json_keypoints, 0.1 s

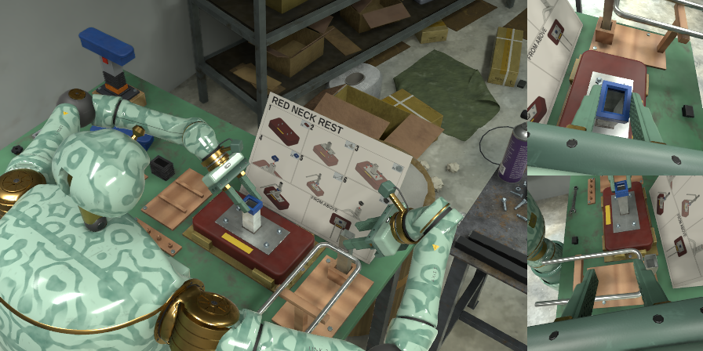R 470 -295 261, -7 74 -67, 100 9 -1, 47. L 487 6 148, -1 -77 -64, -100 1 0, 36. Base. Camera -290 -664 1298, 54 44 -72, 61 -79 -2
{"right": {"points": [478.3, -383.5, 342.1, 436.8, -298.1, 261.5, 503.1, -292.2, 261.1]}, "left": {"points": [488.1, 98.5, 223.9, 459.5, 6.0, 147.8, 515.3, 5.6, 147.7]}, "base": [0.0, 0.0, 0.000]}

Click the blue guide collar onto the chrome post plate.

{"right": {"points": [478.3, -383.8, 342.0, 436.8, -298.5, 261.4, 503.0, -292.5, 261.0]}, "left": {"points": [487.8, 98.0, 221.9, 464.2, 5.5, 145.7, 510.0, 5.2, 145.7]}}
